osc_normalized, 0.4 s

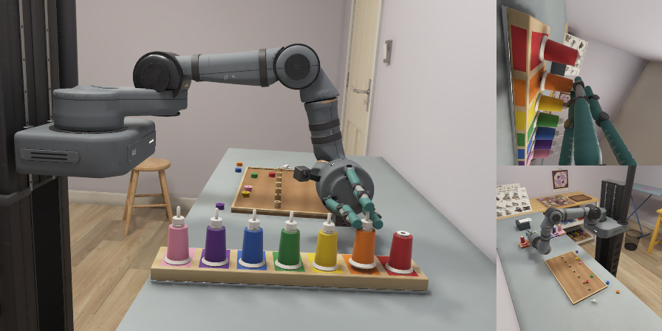R 584 -227 109, 6 -100 0, 86 5 51, 21. Base. Camera 431 -924 335, -5 97 -22, 100 6 5

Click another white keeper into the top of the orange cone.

[-0.001, -0.001, -0.052, -0.005, -0.006, 0.002, 0.48, 0.000, 0.000, 0.000]
